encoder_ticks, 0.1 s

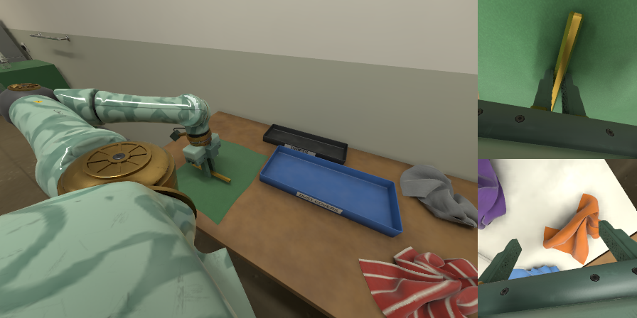R joints 123 94 -69 141 -121 149 173, 302 -360 182, 0 1 -100, 0 100 1, 110. L joints 98 124 -90 139 120 -91 -17, 270 446 22, 6 -11 -99, 86 52 -1, 13. Torso joints 174. Base. Head 62 42. Camera 183 74 412, 35 66 -67, 88 -47 0
3446,3112,1265,3651,676,3740,4015,110,3159,3454,1024,3633,3411,1009,1858,13,174,0,0,2048,2754,2527

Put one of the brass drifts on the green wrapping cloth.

3446,3112,1265,3651,676,3740,4014,110,3159,3451,1016,3632,3402,1016,1856,8,174,0,0,2048,2753,2526
